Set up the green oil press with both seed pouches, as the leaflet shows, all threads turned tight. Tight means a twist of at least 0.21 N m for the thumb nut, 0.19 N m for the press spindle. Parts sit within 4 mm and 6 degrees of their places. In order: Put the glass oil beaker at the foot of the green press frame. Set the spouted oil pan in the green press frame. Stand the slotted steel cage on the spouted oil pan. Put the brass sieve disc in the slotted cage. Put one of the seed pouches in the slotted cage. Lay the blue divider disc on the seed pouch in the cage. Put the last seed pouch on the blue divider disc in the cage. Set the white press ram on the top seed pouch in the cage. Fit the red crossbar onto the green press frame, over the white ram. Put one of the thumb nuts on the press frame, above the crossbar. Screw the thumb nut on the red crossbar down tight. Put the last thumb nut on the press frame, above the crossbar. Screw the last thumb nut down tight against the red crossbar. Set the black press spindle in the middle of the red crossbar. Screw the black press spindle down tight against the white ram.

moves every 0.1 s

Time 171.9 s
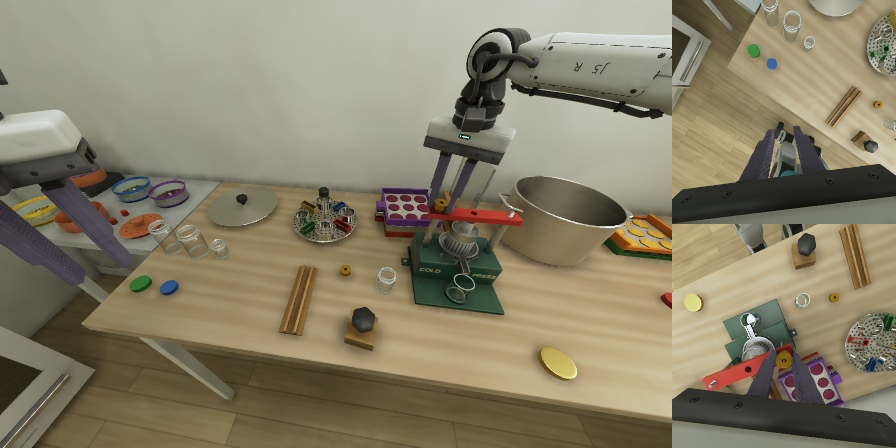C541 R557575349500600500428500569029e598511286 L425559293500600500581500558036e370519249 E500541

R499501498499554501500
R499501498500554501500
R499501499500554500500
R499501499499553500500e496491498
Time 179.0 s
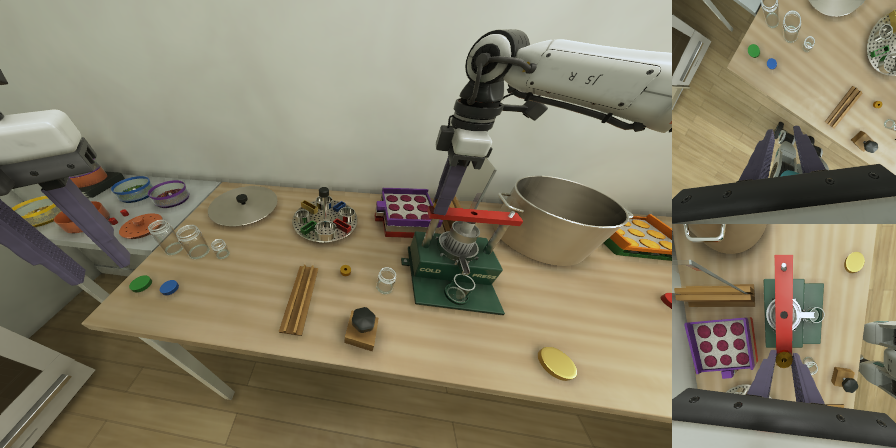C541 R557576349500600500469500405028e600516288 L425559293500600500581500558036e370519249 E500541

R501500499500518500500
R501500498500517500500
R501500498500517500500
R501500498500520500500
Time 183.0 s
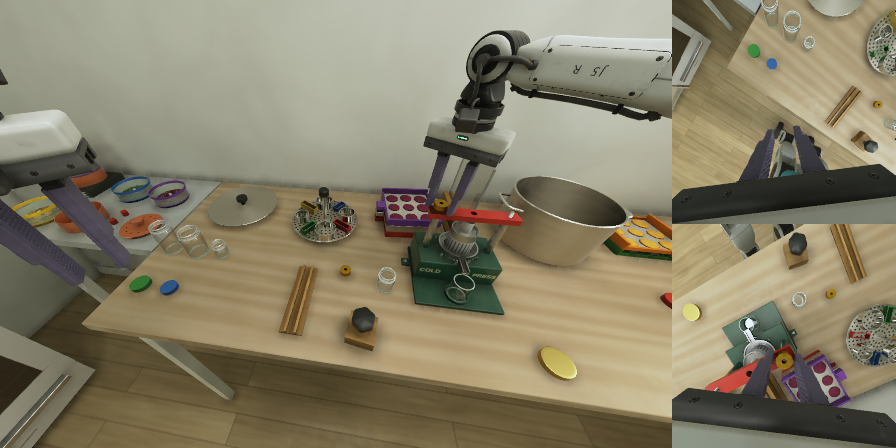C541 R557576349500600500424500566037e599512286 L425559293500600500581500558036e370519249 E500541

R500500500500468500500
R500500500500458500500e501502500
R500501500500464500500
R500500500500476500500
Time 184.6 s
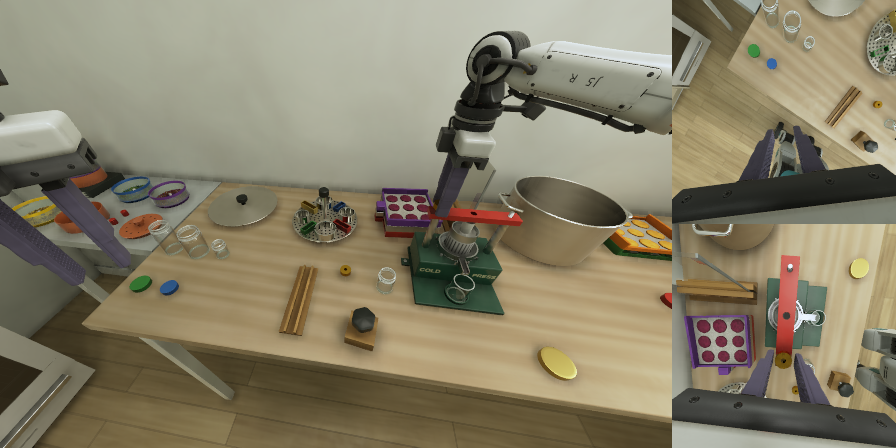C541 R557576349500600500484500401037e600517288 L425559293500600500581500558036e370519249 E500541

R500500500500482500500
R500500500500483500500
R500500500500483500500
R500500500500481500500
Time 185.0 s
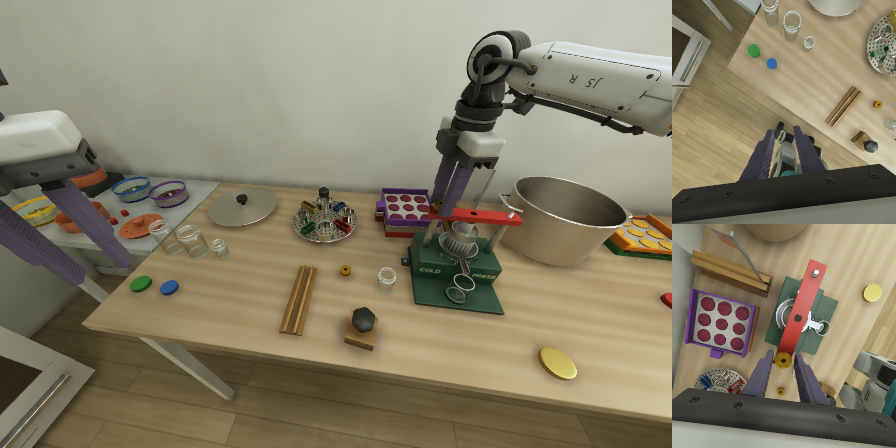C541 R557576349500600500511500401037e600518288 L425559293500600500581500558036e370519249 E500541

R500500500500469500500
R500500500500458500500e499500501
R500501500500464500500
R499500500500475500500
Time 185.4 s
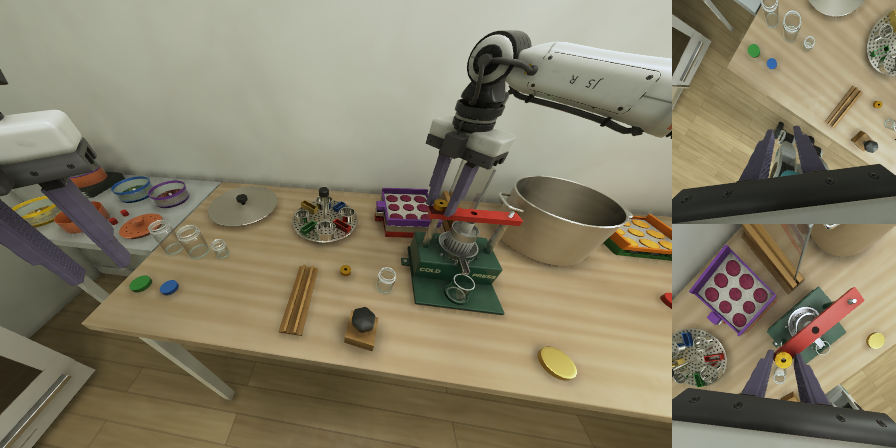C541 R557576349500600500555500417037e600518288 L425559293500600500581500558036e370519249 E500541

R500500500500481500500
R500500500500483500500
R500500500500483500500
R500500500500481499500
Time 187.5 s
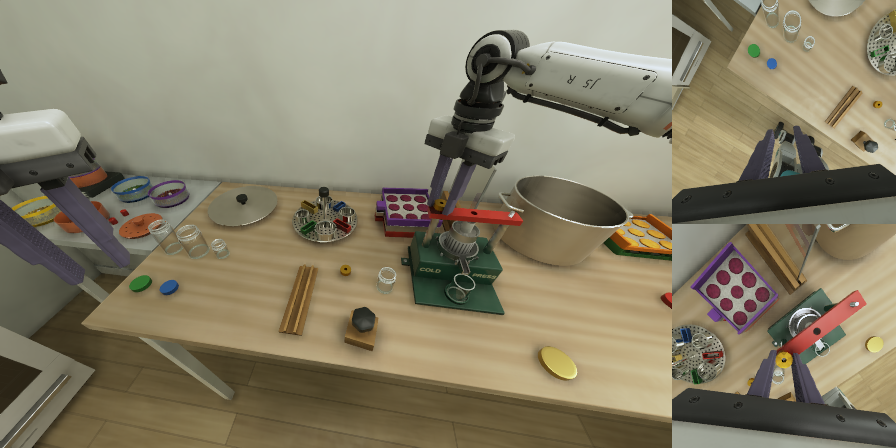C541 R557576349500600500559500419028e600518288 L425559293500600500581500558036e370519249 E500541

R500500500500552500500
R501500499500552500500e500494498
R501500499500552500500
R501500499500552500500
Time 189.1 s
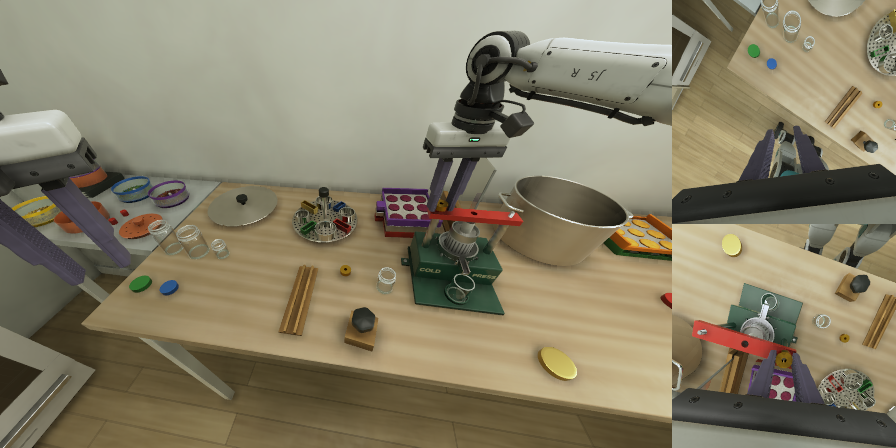C541 R557576350500600500400500500028e599514287 L425559293500600500581500558036e370519249 E500541

R500500498499517500500
R499500498499517500500
R499500498500520500500
R499500498500532500500
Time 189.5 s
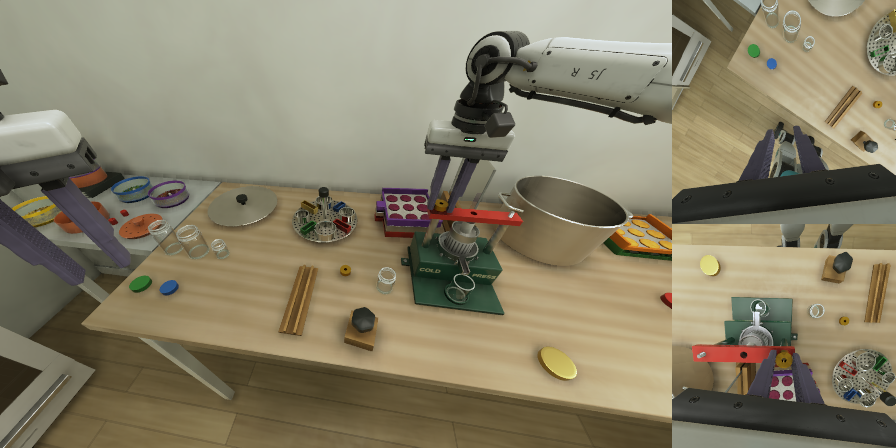C541 R557576350500600500405500531028e599513287 L425559293500600500581500558036e370519249 E500541

R499500498499544500500
R499500498499550500500e498494498
R499500498500552500500
R499500498500552500500
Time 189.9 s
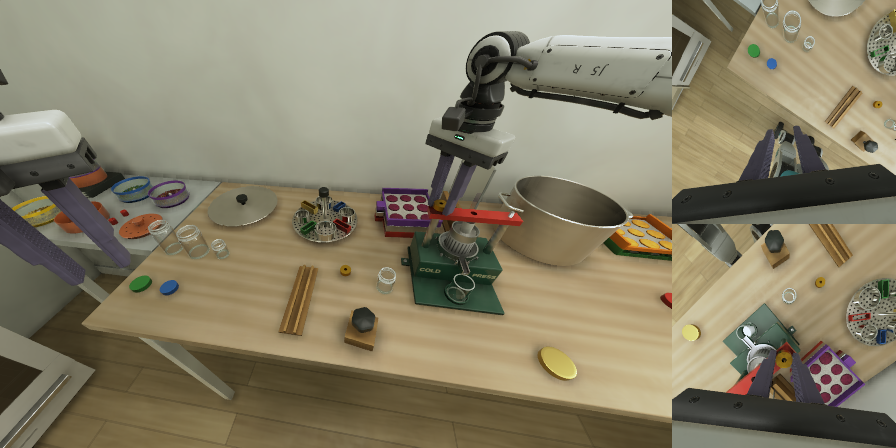C541 R558576349500600500453500588028e598511286 L425559293500600500581500558036e370519249 E500541

R498500498500551501500
R498500498500551501500e497491498
R498500499500552500500
R498500499500552500500
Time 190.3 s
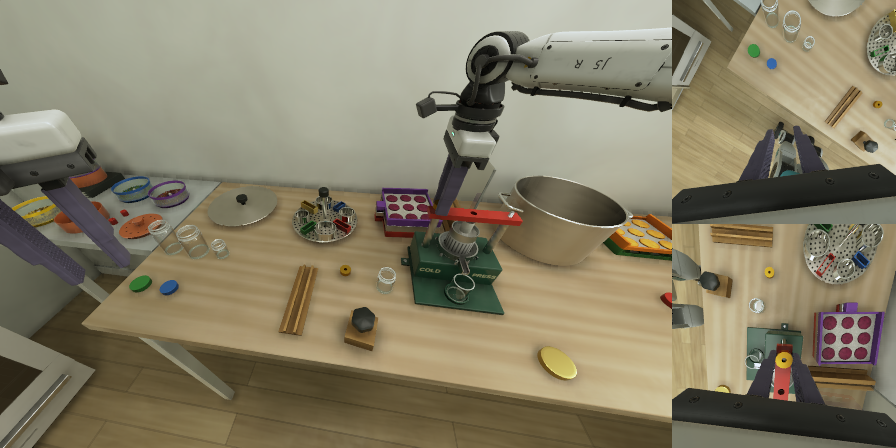C541 R558576349500600500530500596028e597508285 L425559293500600500581500558036e370519249 E500541

R498500499500548500510
R498500499500531501509
R499500499500512501500
R499500500500502500500
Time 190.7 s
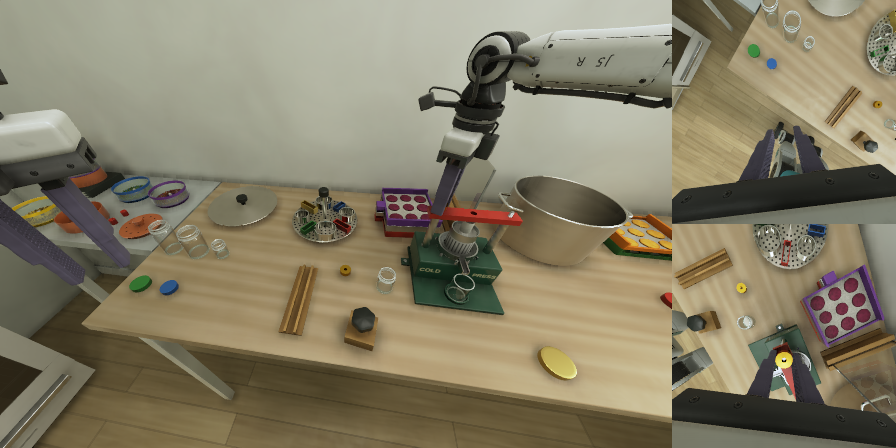C541 R557576349500600500563500577037e597506285 L425559293500600500581500558036e370519249 E500541

hold
R500500500
hold
hold
hold
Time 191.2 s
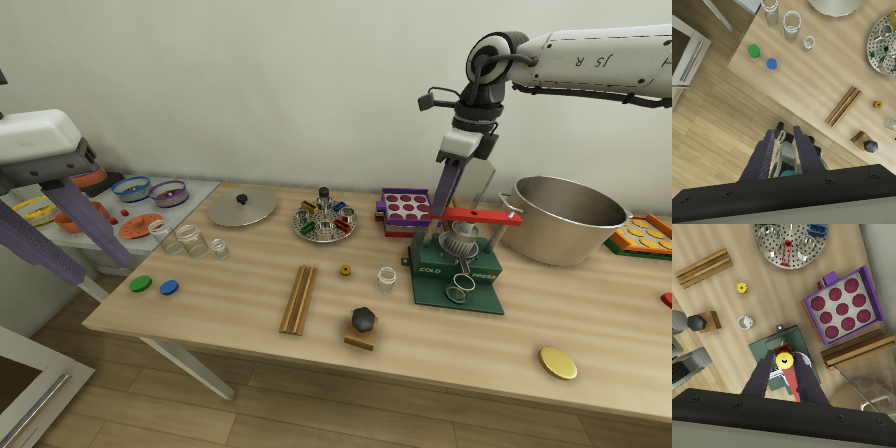C541 R557576349500600500563500578037e597506285 L425559293500600500581500558036e370519249 E500541

R500500500500478500500
R500500500500456500500
R500500500500448500500
R500500500500448500500
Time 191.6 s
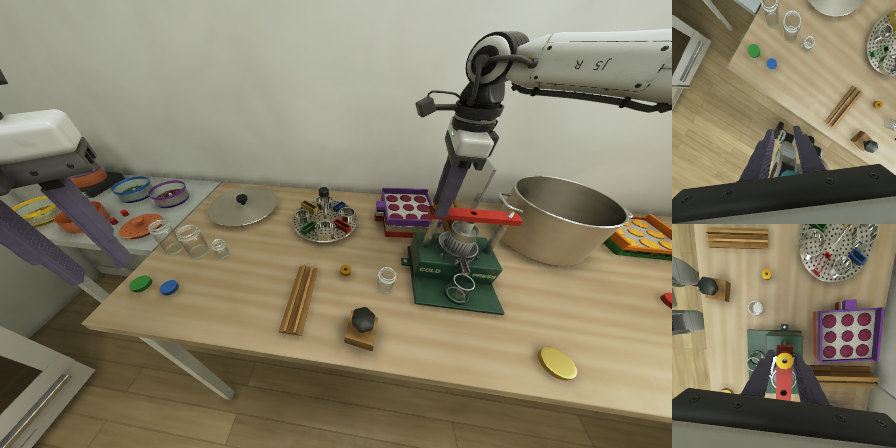C541 R557576349500600500525500597037e597508286 L425559293500600500581500558036e370519249 E500541

R500500500500448500500
R500500500500448500500
R500500500500448500500e501503501
R500501500500448500500
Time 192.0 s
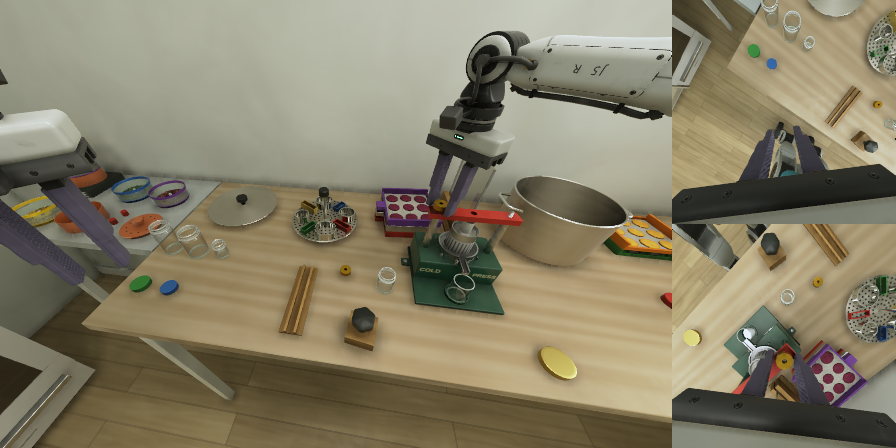C541 R557576349500600500440500580037e598511286 L425559293500600500581500558036e370519249 E500541

R499500500500448500500
R500500500500448500500
R501500500500448500500
R500500500500448500500
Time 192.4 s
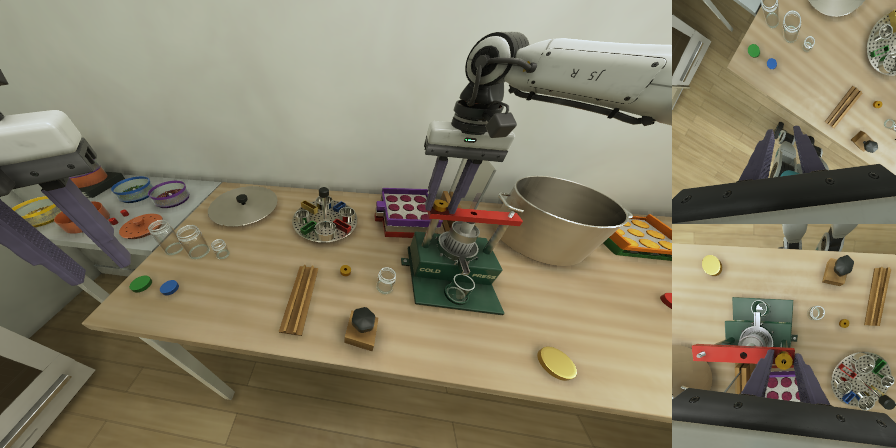C541 R557577349500600500403500523037e599514287 L425559293500600500581500558036e370519249 E500541

R500500500500448500500
R500500500500448500500e501502500
R500500500500448500500
R500499500500448500500
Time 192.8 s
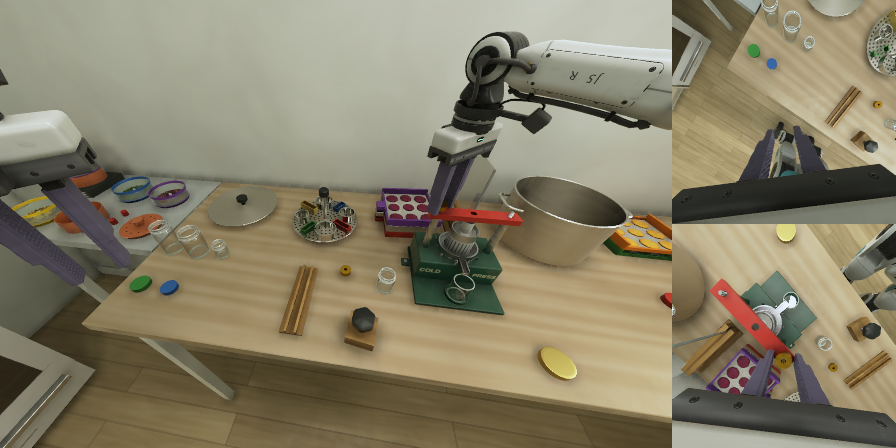C541 R557576349500600500421500438037e599515287 L425559293500600500581500558036e370519249 E500541

R500500500500448500500
R500501500500448500500
R500501500500448500500
R500500500500448500500e500500500
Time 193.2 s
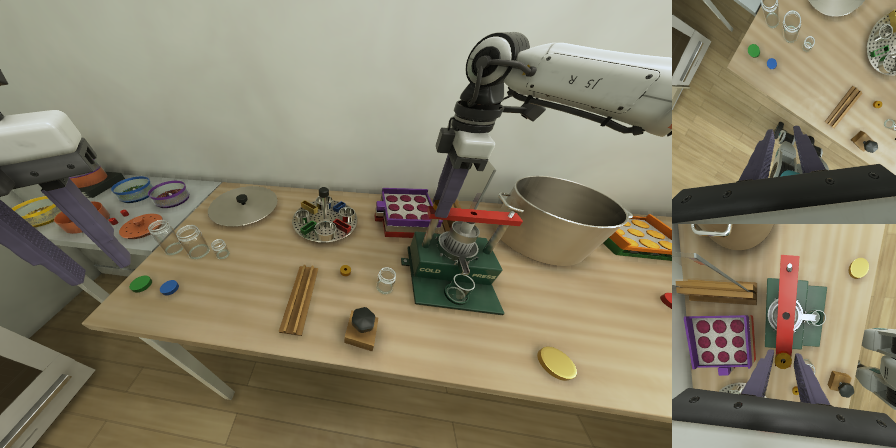C541 R557577349500600500489500401037e600518288 L425559293500600500581500558036e370519249 E500541

R500500500500448500500
R499499500500448500500
R500500500500449500500
R500501500500449500500
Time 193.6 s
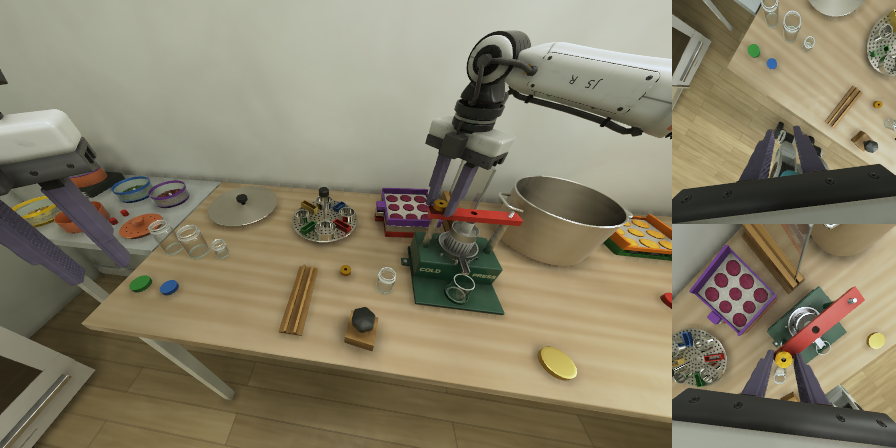C541 R557576349500600501563501422037e600519288 L425559293500600500581500558036e370519249 E500541

R500500500500448500500
R500499500500451499500
R501500500500470499500
R500501500500490500500
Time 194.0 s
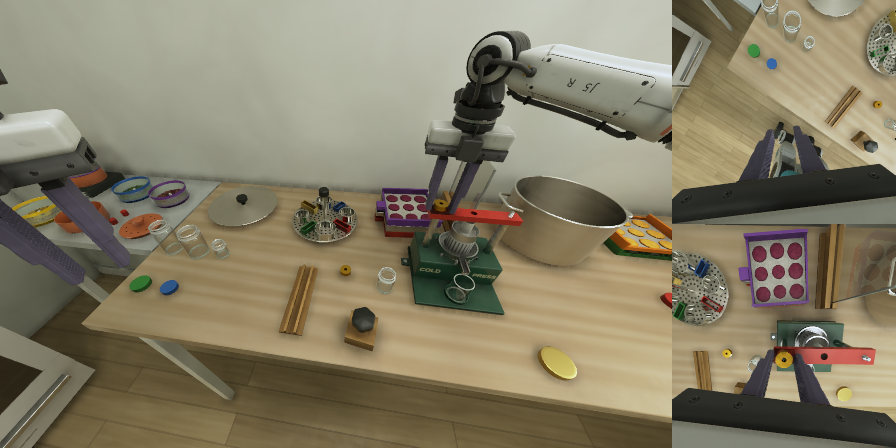C541 R557576349500600500597500477037e600520288 L425559293500600500581500558036e370519249 E500541

hold
R500500500500500500483
hold
hold
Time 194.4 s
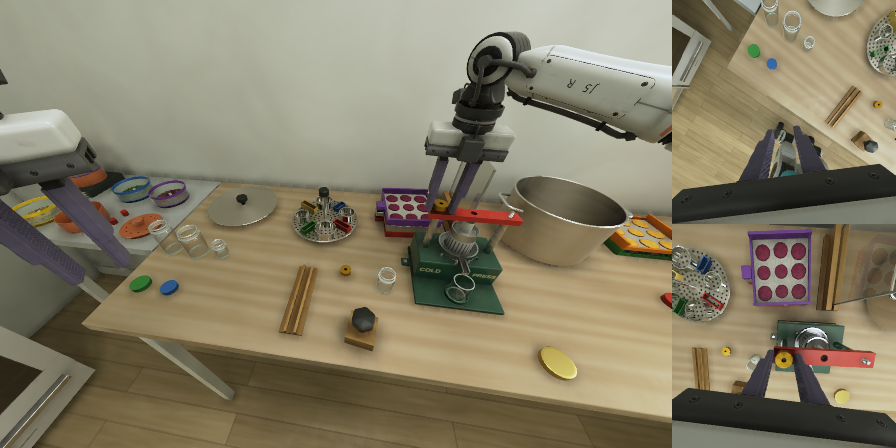C541 R557576349500600500598500478032e601520288 L425559293500600500581500558036e370519249 E500541

hold
hold
hold
R500500500500504500500
R500500500500522500500
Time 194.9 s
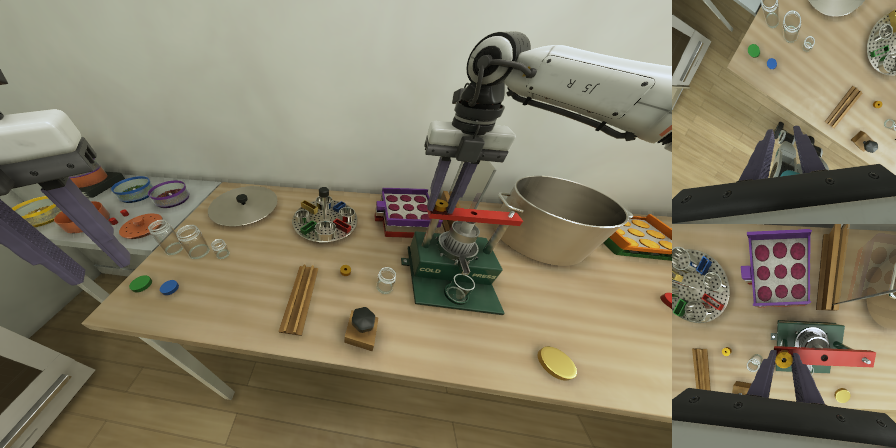C541 R557576349500600500597500476028e601520288 L425559293500600500581500558036e370519249 E500541

R500500500500542500500e499494499
R500500500500550500500
R500500500500551500500
R500500500500552500500
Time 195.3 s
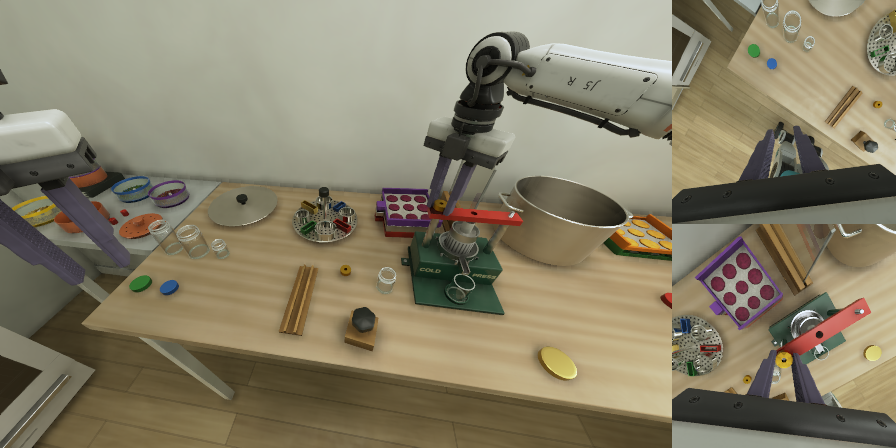C541 R557576349500600500559500419028e600518288 L425559293500600500581500558036e370519249 E500541

R501500500500552500500
R501500499500552500500
R501500499500552500500e500494498
R501500499500552500500
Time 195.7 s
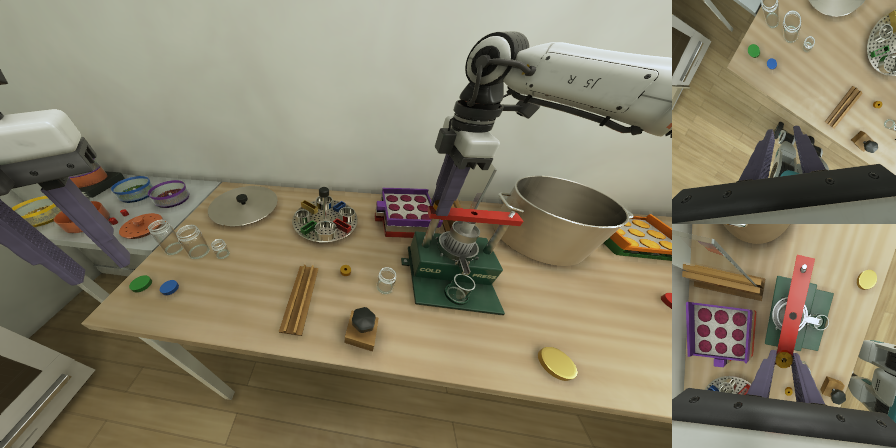C541 R557577349500600500483500401028e600517288 L425559293500600500581500558036e370519249 E500541

R501500499500552500500
R501500498500552500500
R501500498500552500500
R500500498499552500500
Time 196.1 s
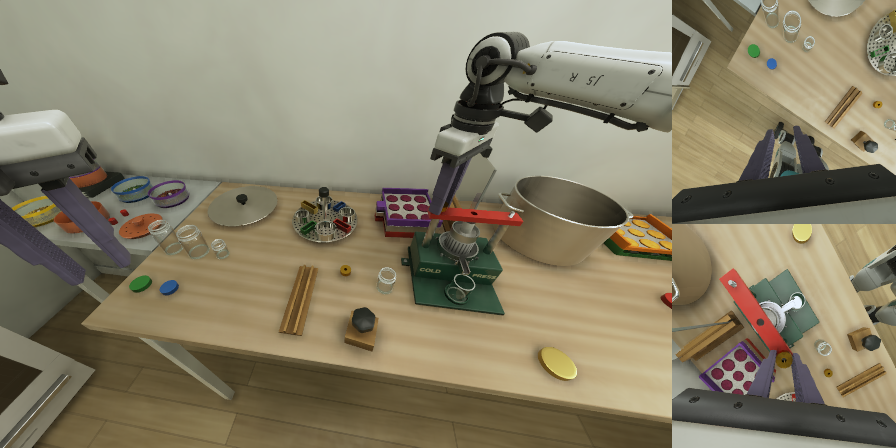C541 R557577349500600501418500443028e600516287 L425559293500600500581500558036e370519249 E500541

R500500498499552500500e498493498
R500500498500552500500
R500500498500552500500
R500500498500552500500
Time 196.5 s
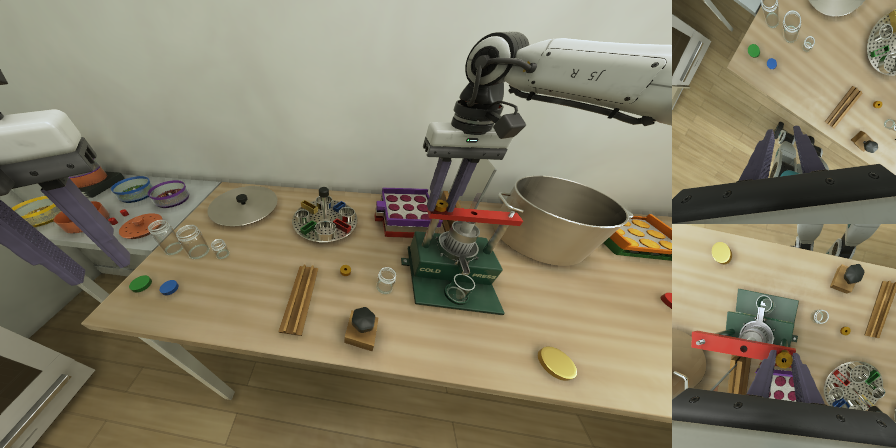C541 R557577350500600500402500519028e599513287 L425559293500600500581500558036e370519249 E500541

R499500498499552501500
R499500498500552501500
R499500498500552500500e498492498
R499500498500551500500
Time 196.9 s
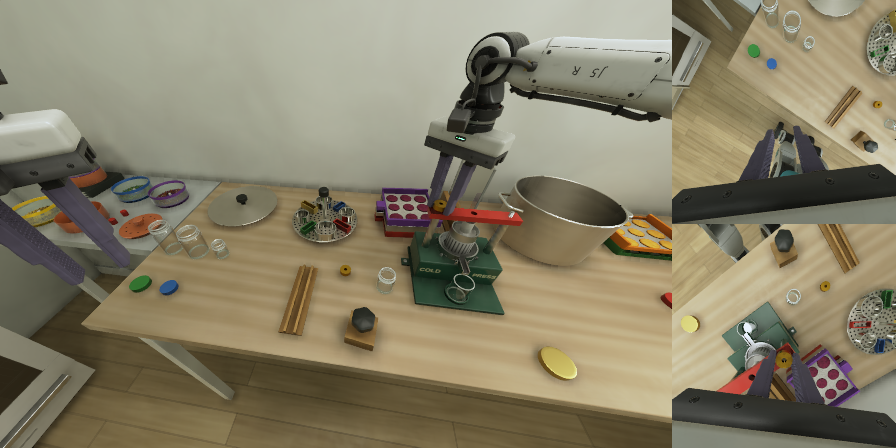C541 R558577349500600500445500583028e598511286 L425559293500600500581500558036e370519249 E500541

R499500498500551500500
R498500498500552500500
R498500499500552501500
R498500499500552501500
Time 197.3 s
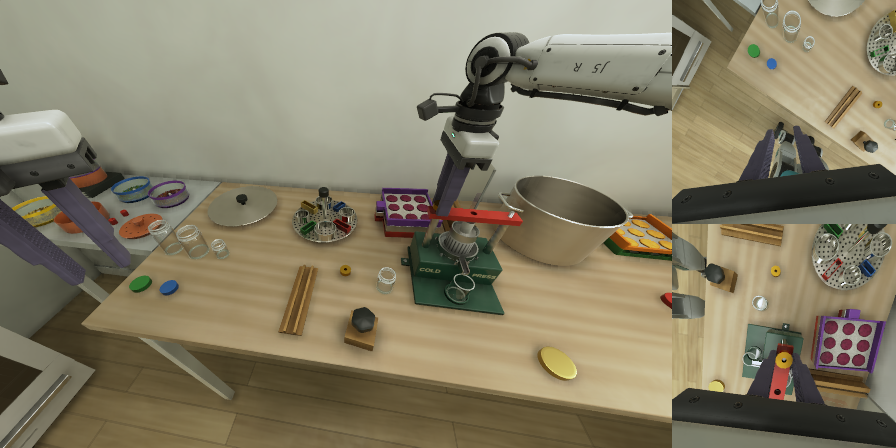C541 R558577349500600500520500598028e598509286 L425559293500600500581500558036e370519249 E500541

R499500499500548500510e496491498
R499500499500530500509
R499500499500512500500
hold
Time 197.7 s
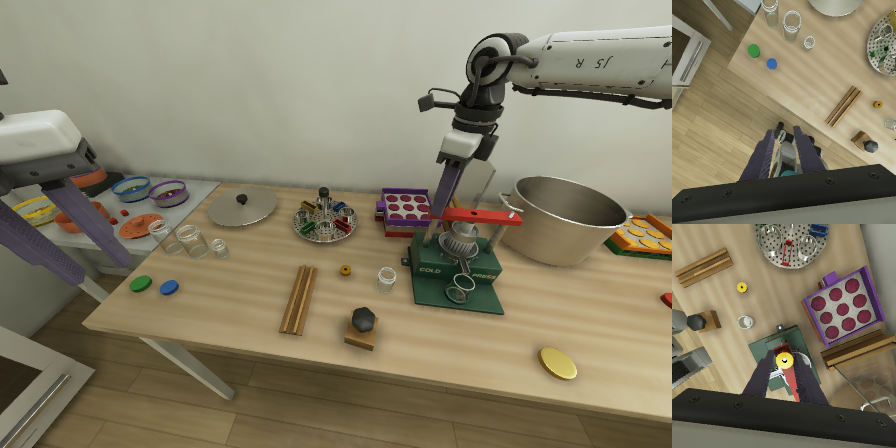C541 R557577349500600500563500578038e597506285 L425559293500600500581500558036e370519249 E500541

hold
R500499501
hold
R500500500
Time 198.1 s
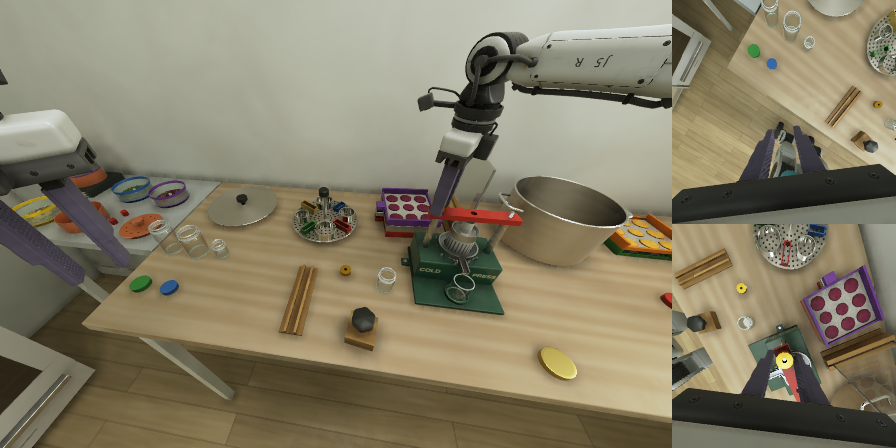C541 R557577349500600500563500578037e597506285 L425559293500600500581500558036e370519249 E500541

hold
hold
R500500500500478500500
R500500500500456500500
R500500500500449500500
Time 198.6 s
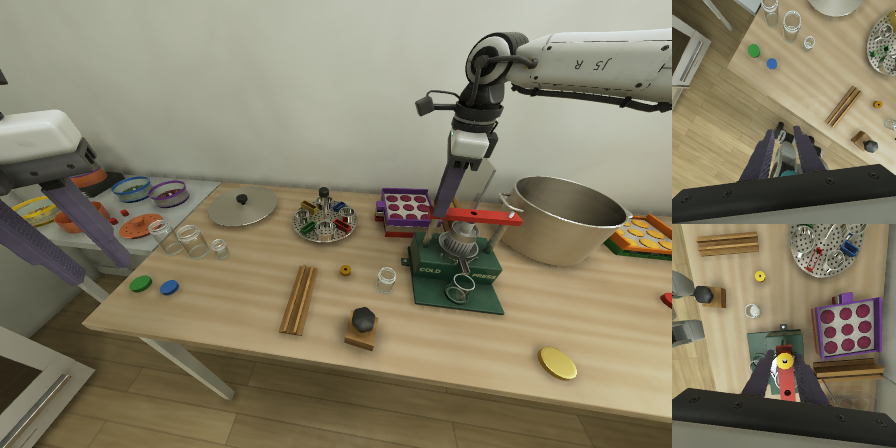C541 R557577349500600500525500597037e597508285 L425559293500600500581500558036e370519249 E500541

R500500500500449500500
R500500500500449500500
R500501500500449500500
R500500500500449500500
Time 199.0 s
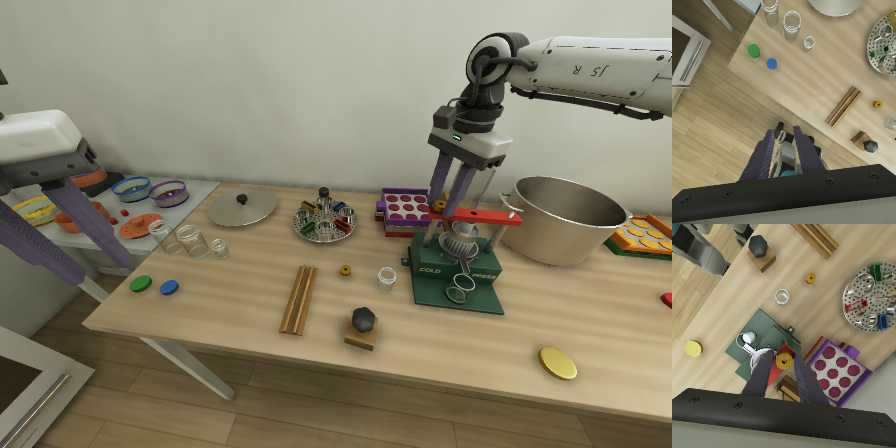C541 R557577349500600500450500587037e598511286 L425559293500600500581500558036e370519249 E500541

R500500500500449500500
R500500500500449500500e500502501
R500500500500449500500
R500500500500449500500
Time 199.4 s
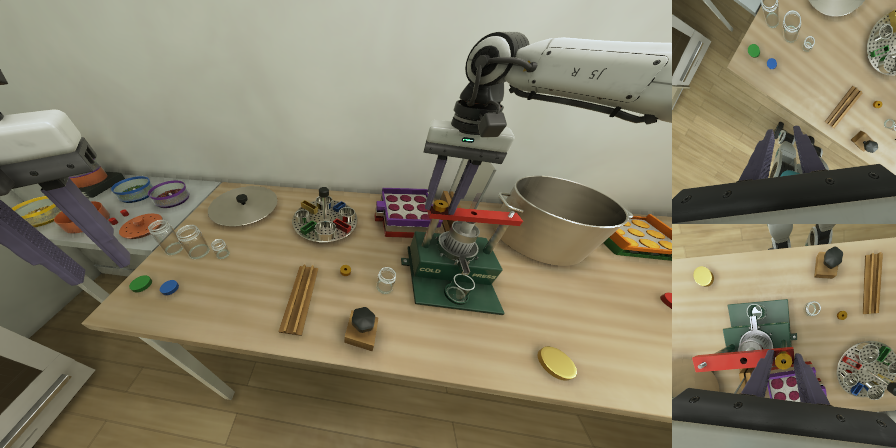C541 R557577349500600500407500536037e599513287 L425559293500600500581500558036e370519249 E500541

R501500500500449500500
R500500500500449500500
R500500500500449500500
R500500500500449500500
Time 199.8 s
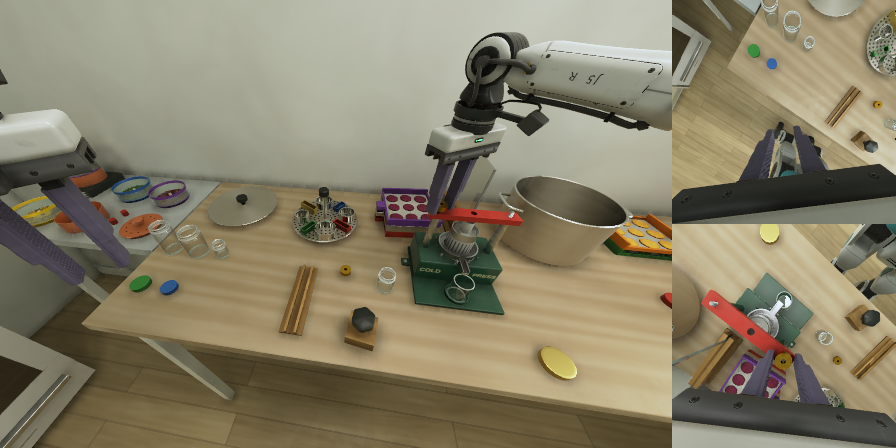C541 R557577349500600500413500451037e599515287 L425559293500600500581500558036e370519249 E500541

R500500500500449500500e501502500
R500501500500449500500
R499500500500449500500
R500500500500449500500
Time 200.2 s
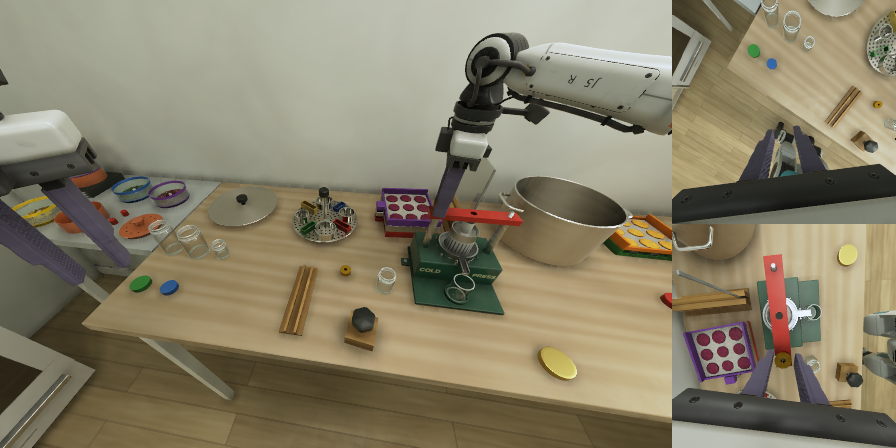C541 R557577349500600500473500404037e600517288 L425559293500600500581500558036e370519249 E500541

R500500500500449500500
R500500500500449500500
R500500500500449500500e500501500
R500500500500448500500
